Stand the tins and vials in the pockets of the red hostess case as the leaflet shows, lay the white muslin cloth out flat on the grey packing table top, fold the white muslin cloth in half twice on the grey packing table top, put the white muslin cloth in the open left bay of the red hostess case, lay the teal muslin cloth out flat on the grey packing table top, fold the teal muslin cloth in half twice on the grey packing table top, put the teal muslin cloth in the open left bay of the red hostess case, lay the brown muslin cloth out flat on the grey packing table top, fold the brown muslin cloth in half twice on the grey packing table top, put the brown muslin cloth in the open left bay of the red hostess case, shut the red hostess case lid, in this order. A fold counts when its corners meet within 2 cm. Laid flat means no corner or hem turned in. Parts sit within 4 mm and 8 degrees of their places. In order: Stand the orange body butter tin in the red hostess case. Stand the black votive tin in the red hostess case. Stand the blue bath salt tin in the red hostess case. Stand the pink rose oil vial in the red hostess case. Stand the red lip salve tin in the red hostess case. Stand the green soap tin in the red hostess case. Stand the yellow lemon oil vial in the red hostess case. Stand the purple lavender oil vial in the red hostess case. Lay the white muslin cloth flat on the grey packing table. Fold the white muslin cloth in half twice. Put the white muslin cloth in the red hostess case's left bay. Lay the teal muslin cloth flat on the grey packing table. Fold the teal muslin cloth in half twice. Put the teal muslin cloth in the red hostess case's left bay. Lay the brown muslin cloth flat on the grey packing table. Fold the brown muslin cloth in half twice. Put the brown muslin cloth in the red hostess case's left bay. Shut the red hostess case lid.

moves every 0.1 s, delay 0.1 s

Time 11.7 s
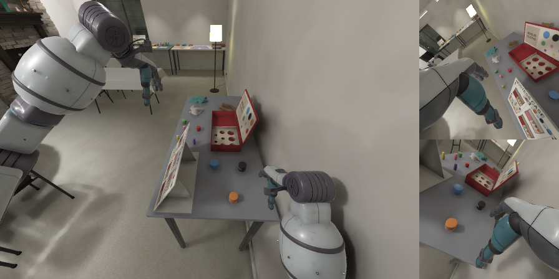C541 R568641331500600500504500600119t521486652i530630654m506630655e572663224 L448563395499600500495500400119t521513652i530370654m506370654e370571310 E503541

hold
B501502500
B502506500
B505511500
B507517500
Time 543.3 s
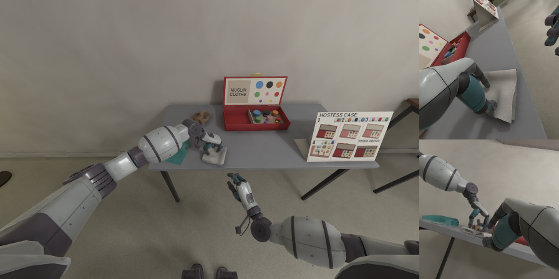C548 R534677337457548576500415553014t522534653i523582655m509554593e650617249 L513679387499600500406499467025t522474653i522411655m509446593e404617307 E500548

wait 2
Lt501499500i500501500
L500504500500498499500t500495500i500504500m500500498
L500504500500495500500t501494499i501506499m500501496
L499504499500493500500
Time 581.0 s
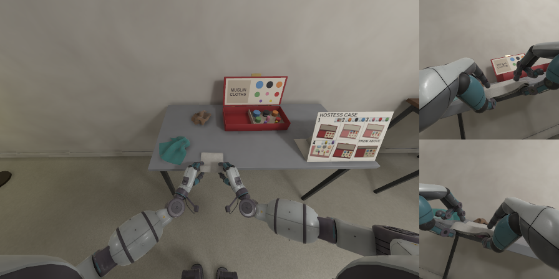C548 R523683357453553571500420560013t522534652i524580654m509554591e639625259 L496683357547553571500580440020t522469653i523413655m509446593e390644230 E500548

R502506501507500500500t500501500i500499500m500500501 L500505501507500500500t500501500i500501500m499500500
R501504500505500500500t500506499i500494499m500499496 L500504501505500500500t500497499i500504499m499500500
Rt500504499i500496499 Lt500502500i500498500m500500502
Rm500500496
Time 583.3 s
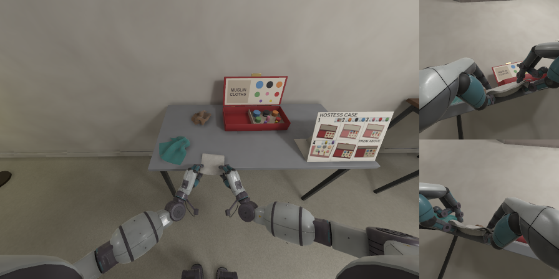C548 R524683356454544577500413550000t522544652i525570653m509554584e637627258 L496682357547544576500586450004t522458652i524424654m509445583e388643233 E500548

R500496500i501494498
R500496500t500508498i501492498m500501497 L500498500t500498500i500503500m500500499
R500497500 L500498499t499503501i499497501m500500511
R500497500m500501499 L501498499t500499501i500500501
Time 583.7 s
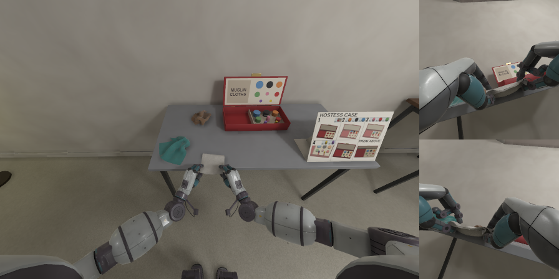C548 R524682356454544577500413550000t522544652i525570653m509555580e638626258 L496681356547544576500586450002t522458652i524425654m509445582e388643233 E500548

Rt501508498 Li500502501
Rt501509498i502492497 L500499500t500496500
Lt500496500i501505500
Ri501491497 Lt500496500i501505500
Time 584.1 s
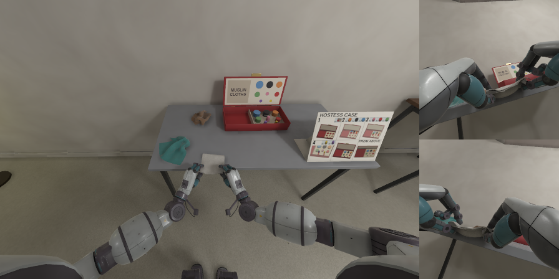C548 R524681356454544577500413550000t522545652i525570654m509556579e638626258 L496681356547544576500586450001t522457653i524426655m509445593e388643233 E500548

Lt500496500i501505500
Lt499496500i500506500
Lt499495500i500506500
Rt501509497 Lt500494500i501507499
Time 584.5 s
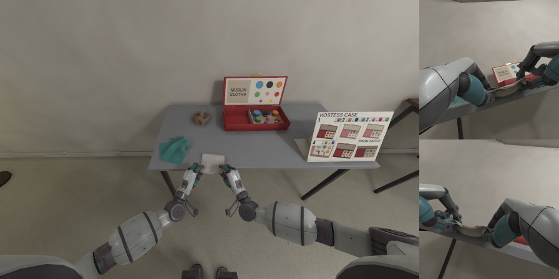C548 R524681356454544577500413550000t522545652i524570654m509556579e638626258 L496681356547544576500586450000t522454653i525430656m509445593e388643233 E500548

Lt500493499i501508498
R500497501 L500497501
R500493502499500500500 L500493501499500500500t501489497i502512497m500500498
R500487503498500500500e506492503 L500488502498500499500t502484495i503516495m500501496
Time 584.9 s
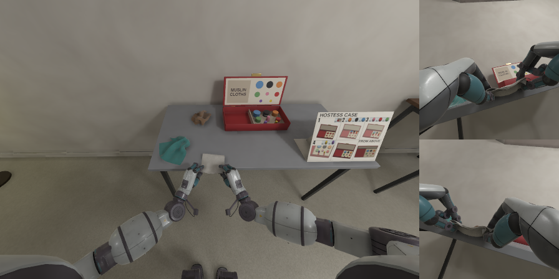C548 R524681356454544577500413550000t522545652i524570654m509556579e639626258 L496680356547544576500586450000t521453655i524432656m509445593e388643232 E500548

R500484503496500500500 L500484504496500499500i503516495
R501481506494500500500 L500481507495500500500t501485495i502515495m500500496
R501481508493500500500 L499481507493500501500t501486496i502513496m500500496
R501481509493500500500 L499482508492500500500i502513496m500500496e507505488
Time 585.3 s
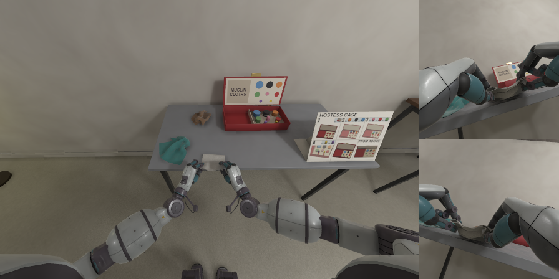C548 R524675358454549574500416555000t522545652i525570654m509556579e642622259 L496674358547548574500584445000t521454655i525433656m509446589e387643231 E500548

R500484509493500500500 L500483508492500500500t501484495i502513496m500500496e507505492
R500488508493500500500 L500488507494500500500t501483495i502514495m500500496
R501492506494500500500 L499490506495500500500t501482495i502515495m500500496
R501494505496500500500 L499495504496500500500m500500496
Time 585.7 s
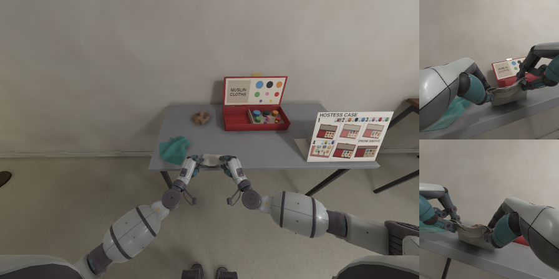C548 R524668361453555569500422562000t522545652i525569654m509556579e645618261 L496668361547555568500578437000t521454655i525434656m509446584e389644228 E500548

R500496504497500500500 L500497503497500500500t501483494m500499497
Lt501482494i502516494m500499498
hold
Li502516494m500499499
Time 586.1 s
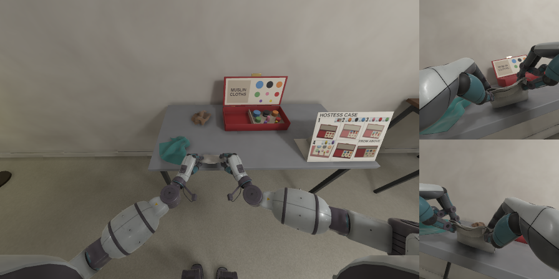C548 R524666363453559566500426567000t522545652i525569654m509556579e646617261 L496666362547559565500574433000t521454655i525433656m509445580e387643231 E500548

Li503517494
hold
hold
hold
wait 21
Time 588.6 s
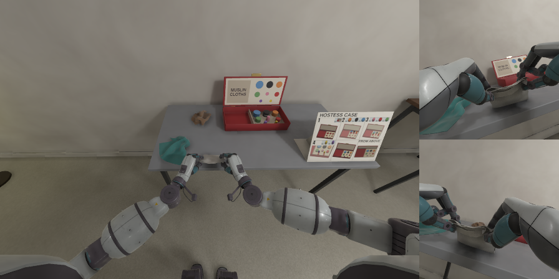C548 R524666363453559566500426567000t522545652i525569654m509556579e646617261 L496666362547559565500574433000t521453655i525432656m509444579e387643231 E500548

hold
hold
hold
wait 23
R500501499501500500500 L500501499501500500500
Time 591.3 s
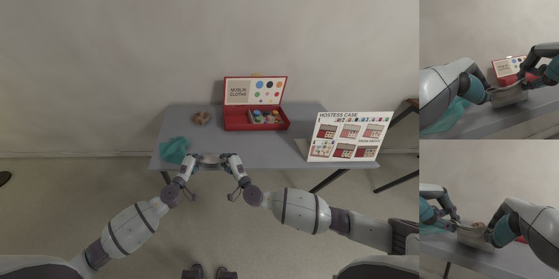C548 R524666363453559566500426567000t522545652i525569654m509556579e646617261 L496666362547559565500574433000t521453655i525432656m509444579e387643231 E500548

R500503497503500500500 L500502498502500500500e509506489
R500506495504500500500 L500505496504500500500e514509483
R499508494505500500500 L500508494506500500500e515509482
R499511493507500500500 L500513493507499500500e511506487
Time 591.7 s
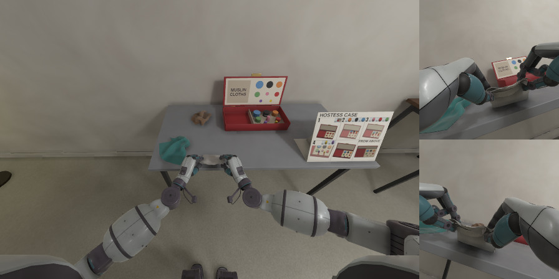C548 R524668362453557568500423564000t522545652i525569654m509556579e645618260 L496667362548557567500576435000t521453655i525432656m509444579e390645227 E500548

R499515491508500500500 L501516492507499500500e502501496
R500519490508500500500 L501518491508500500500e495497505
R499520491507500501500 L500519491508500500500
R499518492506500501500 L500518492506501500500
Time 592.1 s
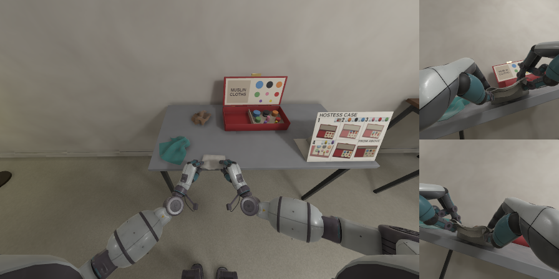C548 R524674358454548574500416554000t522545652i525569654m509556579e642622259 L496674358547548574500584445000t521453655i525432656m509444579e392646225 E500548

R500516494504500500500 L500515494504501500500
R500512496 L500511497502500500500
R500508498501500500500 L501508498501500500500
L500504499
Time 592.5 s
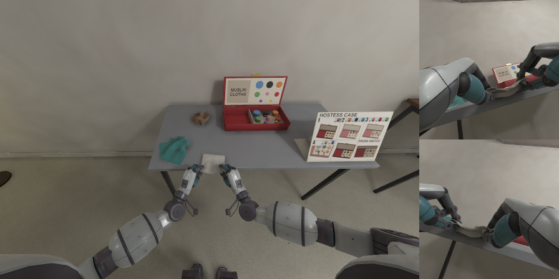C548 R524680356453544577500414550000t522545652i525569654m509556579e639626257 L496679356547544576500586450000t521453655i525432656m509444579e390645228 E500548

L500502499
R500500500
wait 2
R500501501
R500502502t500503499i500497499m500500502
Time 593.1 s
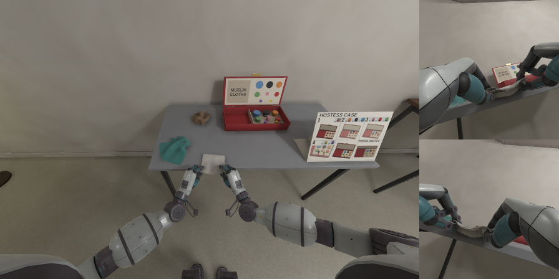C548 R524681356453544577500413550000t522545652i525569654m509556579e638626257 L496681356547544576500587450000t521453655i525432656m509444579e390645229 E500548

R500503502t500492500i499509500m500500506
R500504502t500485501i498517501m500497510
R500505502t500484501i498517501m499499511
R500506502t500490501
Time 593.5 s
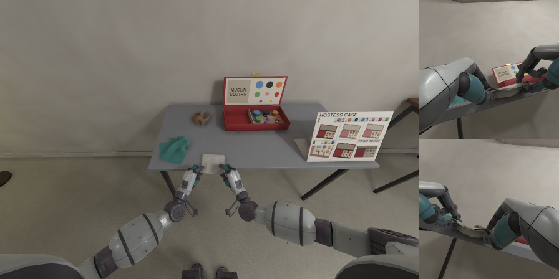C548 R524682356453544577500413550007t522538653i524577654m509554585e638627258 L496681356547544576500587450000t521453655i525432656m509444579e390645229 E500548

R500507501i500503500m500500503
R499507501m500500502
R498506502i500499500
R498505502m500501501
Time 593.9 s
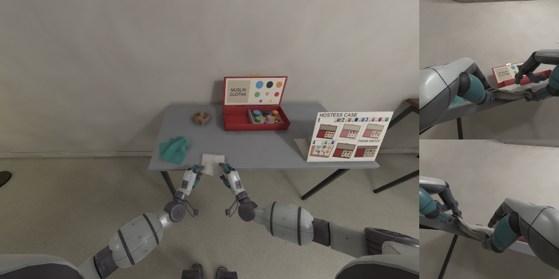C548 R524685357453544577500413550022t522528654i523588655m509554592e636628258 L496681356547544576500586450000t521453655i525432656m509444579e390645229 E500548

R498504502e497501505
R496503501
R495502501
R495502500
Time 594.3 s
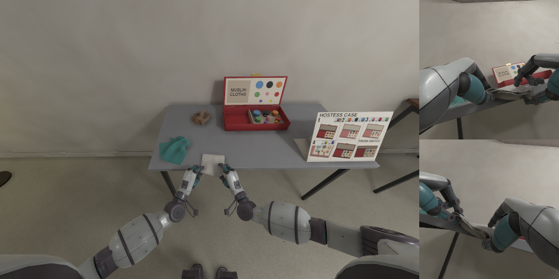C548 R522687358453544577500413550022t522528654i523587655m509554593e635629260 L496681355547544576500586450000t521453655i525432656m509444579e390645229 E500548

hold
hold
hold
Rt500501500
R499499499496500500500t500498500i499503500
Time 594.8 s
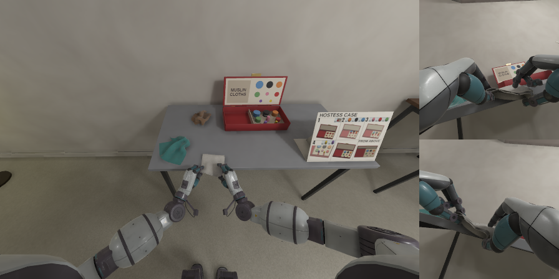C548 R521687358453544577500413550022t522528654i523587655m509554593e634630260 L496680355547544576500587450000t521453655i525432656m509444579e390645229 E500548

R497497498492500500500t500496500i499504500
R496497497490500500500
R497499497489500499500
R498502498490500499500 L500500500
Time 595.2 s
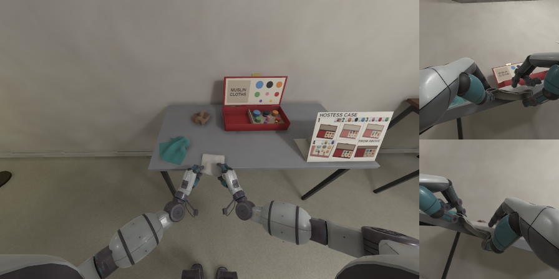C548 R520687357453551572501419558027t521525654i522591655m509555593e636628259 L496680356547544576500587450000t521453655i525432656m509444579e390645229 E500548

R499503499493500500500
R499502500496500500500
R500501500
Ri500500499
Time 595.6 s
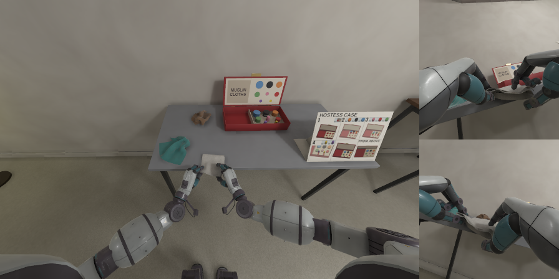C548 R519688356454558567500425566028t521525654i522592655m509555593e637627258 L496680356547544576500587450000t521453655i525432656m509444579e390645229 E500548

Ri500499499
hold
hold
hold
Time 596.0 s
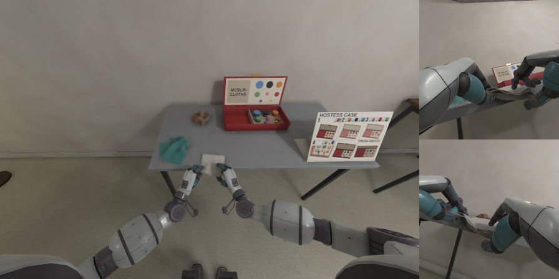C548 R519688356454559566500425567029t521524654i522593654m509555593e637627258 L496680355547544576500587450000t521453655i525432656m509444579e390645229 E500548

R500500502i500498500 L500500501
R500500503 L500501502
R500500505i500498500 L500500503
R500500507 L500499504
R500500508 L500498504
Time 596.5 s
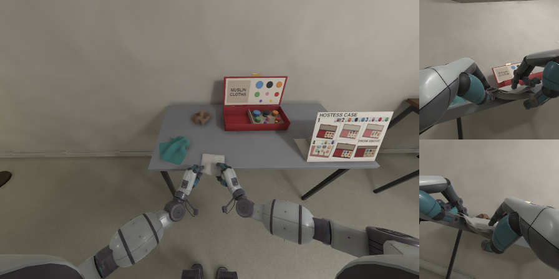C548 R519688357454559566500425567029t521524654i522592654m509555593e637627259 L496681356547544576500587450000t521453655i525432656m509444579e390645229 E500548

R500501507 L500498504
R500501505i499498500 L500498504
R500501504 Lt501485495i502514495
Lt501488497i502511497m500501502
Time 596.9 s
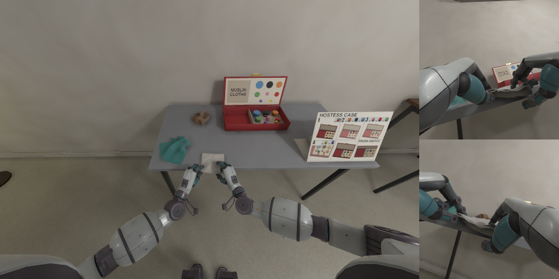C548 R519688360454559566500425567028t521524654i522592654m509555593e636628260 L496680357547545576500586449000t521454655i525433656m509444579e390645230 E500548

R500501501 L500499504m500501504
Lm500501505
Ri500499500
Lm500500502
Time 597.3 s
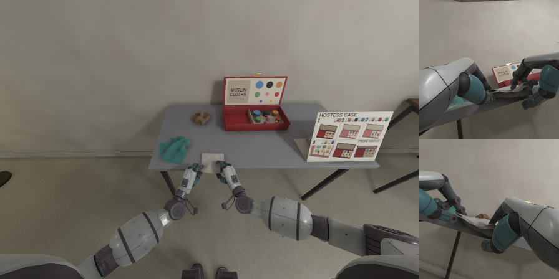C548 R519688360454559566500425567028t521524654i522591655m509555593e636628260 L496680357547545576500586449000t521455655i525434656m509445582e390645230 E500548

hold
Ri499500500 Lm500500501
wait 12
R500498500503500500500t500503500i500497500 L500500502
R500496498506500500500t500506500i501495500 L500500501
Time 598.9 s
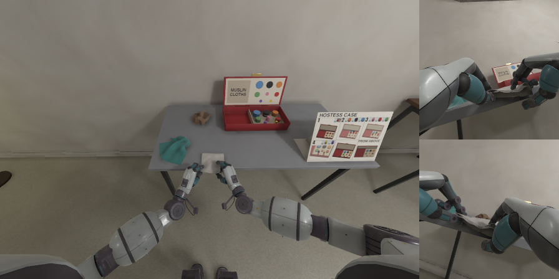C548 R519688360454559566500425567029t521524654i522592655m509555593e636628260 L496680357547545576500586449000t521455655i525434655m509445585e390645230 E500548

R501495497508500500500i501495500 L500501500
R501494496509500501500t500505500i501495500 L500501499
R501494495508500501500t500505500i500495500 L500500499
R501495495507500500500t500505500i500495500 L500500499t501486496i501510497
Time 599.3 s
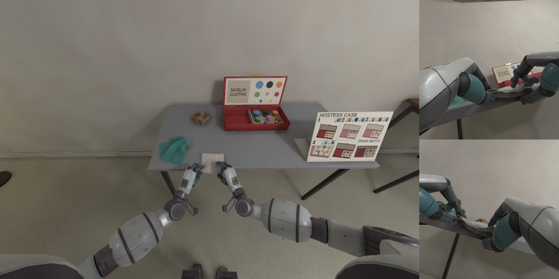C548 R520685359454551572500419558020t522530654i523586655m509555593e635629259 L496680357547544576500586450000t521455655i525434656m509445585e390645229 E500548

R502495496506500500500t499505500i500495500 L500500499m500500498
R502496497505500500500t500505500i501495500 Lt501487496i501509497
R502497498503500500500t500505500i501495500 Lm500500498
R503497498t500505500i501495500
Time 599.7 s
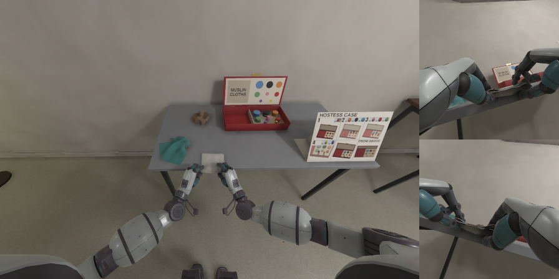C548 R520683357454545576500414551011t521536654i523580655m509555593e635629258 L496680356547544576500587450000t521455655i525434655m509445583e390645229 E500548

R502497499t500505500i500495500 Li501509497m500500499
R502498499t500506500i500495500e503497503
Rt500506500i501495500
R500499500t500506500i501495500
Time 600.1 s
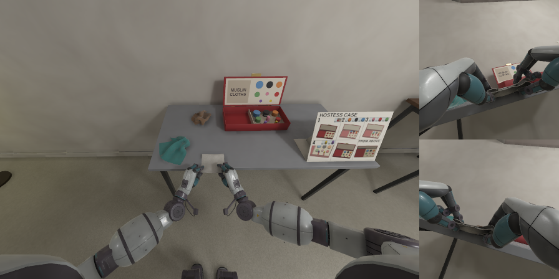C548 R521682357454544577500413550002t522542654i524574655m509555593e636628258 L496680356547544576500587450000t521456655i525436655m509445582e390645229 E500548

R499498500t500506499i501495500
R500499499t499506499i500494500
R500499498t499506500i500494500
Ri501492499
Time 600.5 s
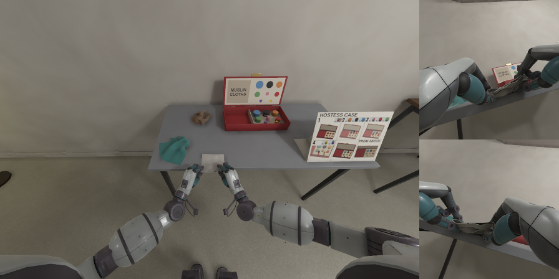C548 R521681356454544577500413550000t522547654i524571656m509555593e637628258 L496680356547544576500587450000t521456655i525436655m509445582e390645229 E500548

Rt500506498i501492498
Rt501512496i502487496m500500497
Rt501516494i503482494m500499496
Rt501517494i503482494
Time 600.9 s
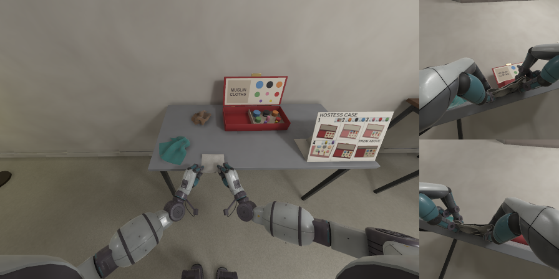C548 R521681356454544577500413550000t521547655i524569656m509555593e637627258 L496680356547544576500587450000t521456655i525436655m509445582e390645229 E500548

Rm500500496
Rm500500496
Rt501517495m500500496
Rm500500496
